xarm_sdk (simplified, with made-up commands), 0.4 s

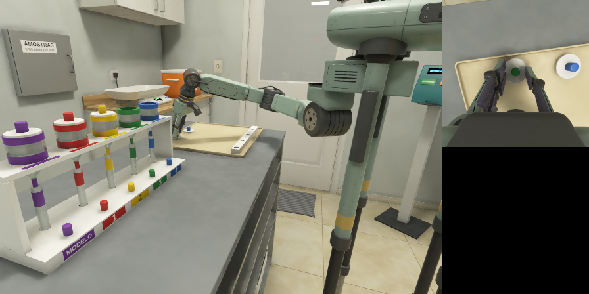R 841 53 43, 34 6 -94, 17 -98 0, 38. Base. Camera 22 837 343, 56 -77 -32, -80 -59 2
arm.set_servo_cartesian([841.2, 53.1, 43.2, 179.7, -20.1, 10.1])
arm.set_gripper_position(271)
base.move(0.0, 0.0, 0.0)

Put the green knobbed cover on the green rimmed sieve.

arm.set_servo_cartesian([841.1, 53.3, 43.2, 179.7, -20.1, 10.1])
arm.set_gripper_position(65)
base.move(-0.1, -0.1, 0.0)
